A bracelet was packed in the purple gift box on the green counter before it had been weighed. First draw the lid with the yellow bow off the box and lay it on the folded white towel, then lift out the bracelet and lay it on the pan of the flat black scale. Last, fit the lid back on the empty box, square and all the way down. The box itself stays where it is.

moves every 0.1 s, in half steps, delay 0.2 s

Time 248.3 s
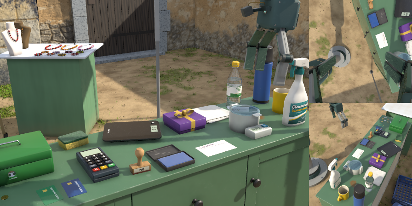C519 R571566489488599497491502600164e652413375

hold
R495502507500498500500
R489508518502494500500
R478516541506482501500
R466524566509468502500
R454532589513456502500
R448538600518446500500
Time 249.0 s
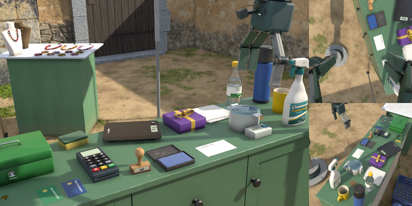C519 R568569495488599498481499598164e649413379

R445540603522438500500
R445542605524434499500
R446544600524432497500
R448546598526430495500
R450546598527430493500
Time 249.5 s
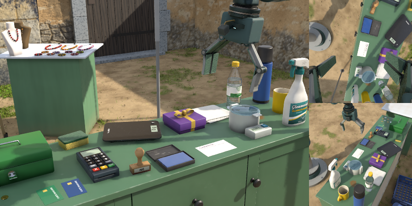C519 R553580522487599507431486571164e634419403

R451546595527432493500
R450548598527432491500
R450550598527434491500
R448554598526436489500
R450556598526438487500
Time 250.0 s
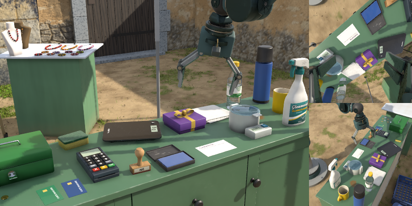C519 R538593548485597519402483509164e620429424

R451556593522446488500
R457552584518456490500
R466540564515468493500
R478526541511482496500
R490512520
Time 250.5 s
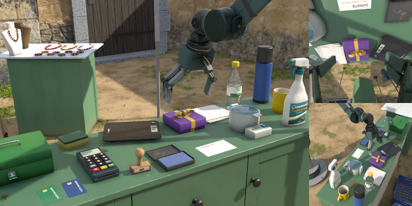C519 R524608573484595528410497457164e607444444

R497504507504498501500
hold
R500498500
hold
hold
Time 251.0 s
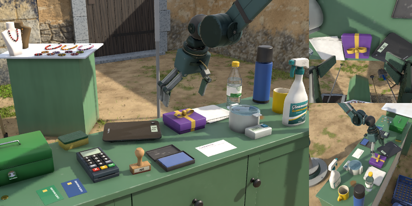C519 R522611577483593531412500452164e604448447

R500510502500500500482
R503522506
R506542511
R511554514
R511560516500502500500
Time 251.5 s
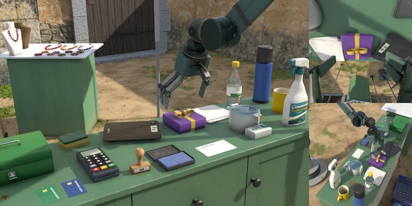C519 R522614578483593531412500452159e604450449

R509554515
R504544509
R501534506
R499526504
R499522504
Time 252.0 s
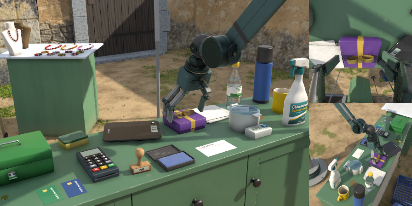C519 R524629581483593532412500453146e601457457

R500512502
R500502500
hold
R500500500500500498479
R500500500
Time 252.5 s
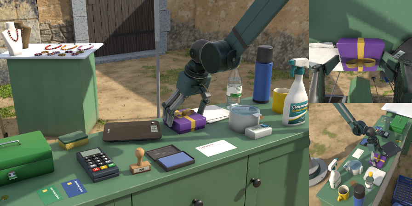C519 R524633582483593532412500453146e599460459

hold
hold
hold
hold
hold
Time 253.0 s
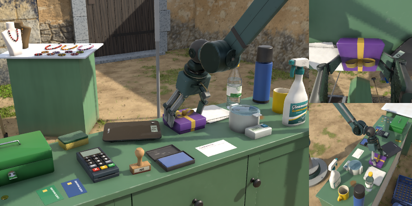C519 R524632582484594531412501453129e599460459

hold
R500500500500500502494
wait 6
R500492500
R500484500
R500478500
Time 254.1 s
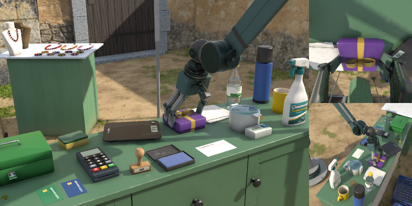C519 R524632582483593532412500453129e599460459

R500476500
R500472500
R500472500500500500500
R500474500
R500476500
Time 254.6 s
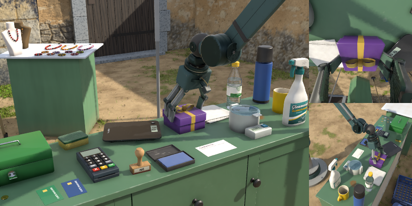C519 R524626582483593531412500453129e601457456

R500486500
R500496500
hold
hold
R508498509
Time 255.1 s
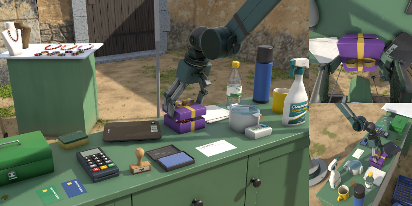C519 R524622582483593531412500453129e602455454

R520496518
R540496535
R556494548
R571496559
R574498563
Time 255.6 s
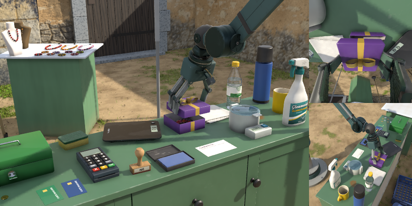C519 R530621588483594531412500453129e604455456

R574502565
R571506561
R561520553
R547532540
R527538521
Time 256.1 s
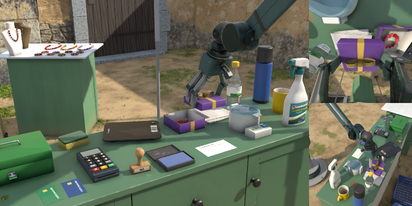C519 R549621605482594530412499452129e613459465

R507538507
R500530500
R500520498500500498514
hold
R498502500
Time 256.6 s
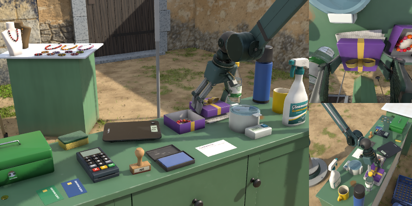C519 R554631609483593532412500453129e614465471

hold
hold
hold
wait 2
R500488500
R500470500498500498500
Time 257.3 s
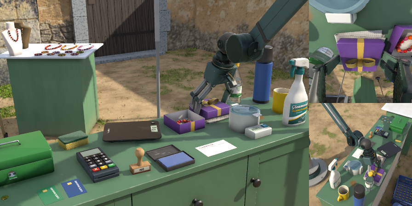C519 R554631609483594531412500453143e614466472

R500444498495500497500
R493428493493500495460
R475428476489500494460
R451444459487500494460
R434470446489500494500
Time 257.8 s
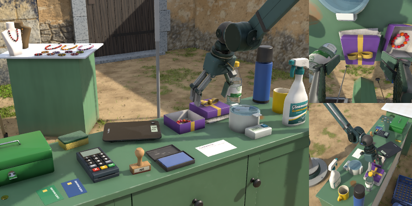C519 R553620609485595528412500453143e615461468

R428490435489500494460
R424506433489500494465
R424510433487500496500
R432524442487500496500
R446538454489500496500
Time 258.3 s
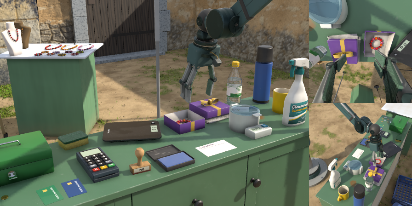C519 R537613593492598517412501453103e607458461

R463538469491500498500
R482528483494500499500
R493514493
hold
hold
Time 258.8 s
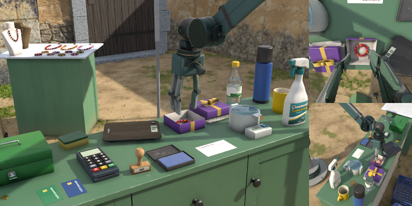C519 R525620582496599510412501453072e599462461

hold
R500500500
hold
R500506500
R500518500
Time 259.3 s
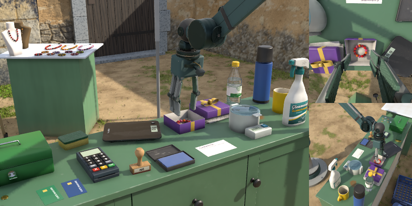C519 R524621582495599509412500453072e598463461

R500534502
R500546500
R500548500
R500536500
R500526500
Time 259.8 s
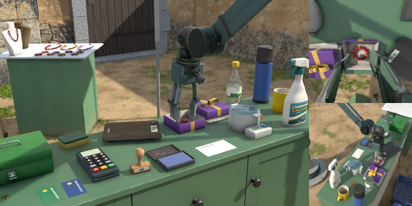C519 R524629582495599509412500453072e597466463

R500520500
R500516500
R500506500
hold
R500500500500500500493
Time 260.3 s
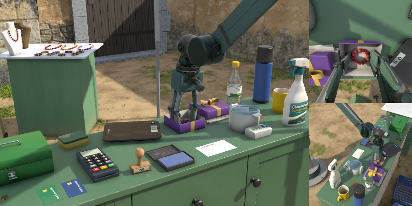C519 R524636582495599509412500453072e595470466

hold
hold
hold
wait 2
R500488500500500500495
R500472500
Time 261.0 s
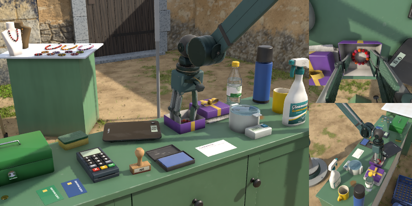C519 R524636582495599509412500453068e595470466

R500452500
R500440500
R500446500
R500464500
R500484500
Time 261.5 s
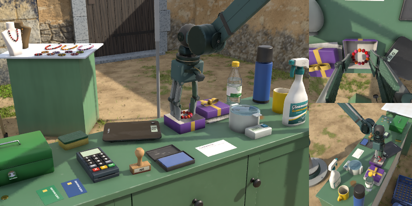C519 R524624582495599509412500453068e597465463

hold
hold
hold
R485498497500498500500
R468498492
R442496483500496498500
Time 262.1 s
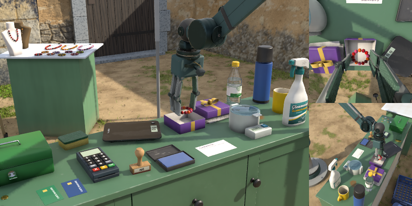C519 R524621582495599509412500453068e599463461

R420494479500494500500
R403496474500494500500
R399500473500494502500
R397502471500492502500
R399502473501490504500
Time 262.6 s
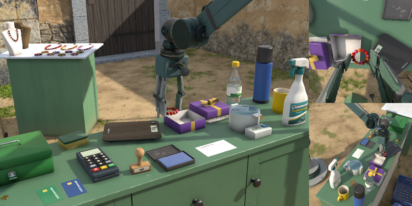C519 R507620577496600509414501449068e590466459

R399506473501490504500
R401510473501492504500
R408520475501494504500
R425530480500494502500
R455540488
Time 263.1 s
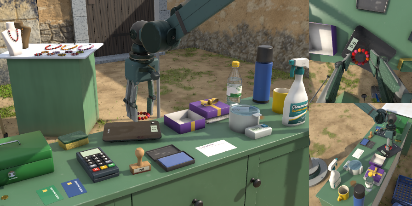C519 R479621568495600508418501443068e577474456

R485546497
R500536500
R500522500500500502514
hold
R500504500
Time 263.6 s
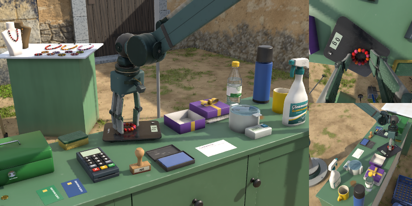C519 R468631565494599508420500440068e570482457

hold
hold
hold
hold
hold
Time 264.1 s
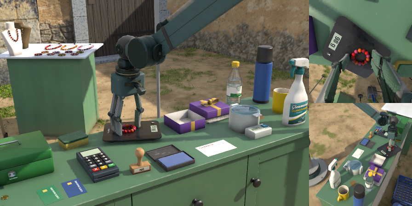C519 R468632565494599509420500441082e570483458

R500500500
R500492500
R500478500
R502452502502502502540
R505424503505504503540
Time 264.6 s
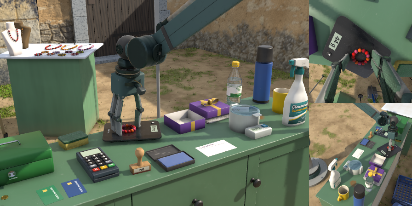C519 R468632565494599509420500441082e570482457

R527422511505504503540
R562444526505502503540
R590466541507504505540
R598478544507504505536
R600486543507504505500
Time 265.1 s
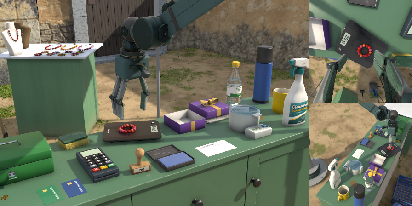C519 R475615568492599512418500443110e577471454

R600486543507504503500
R600486541507504503500
R598488544509506502500
R600490543508506500500
R598492544506504501500
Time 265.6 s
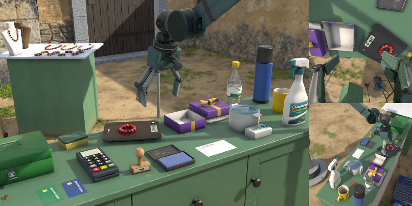C519 R502611581487597519416499445146e593460455

R599494546507504503500
R598496544509506502500
R600498541509506502500
R600500543506504501500
R596506542506504501500
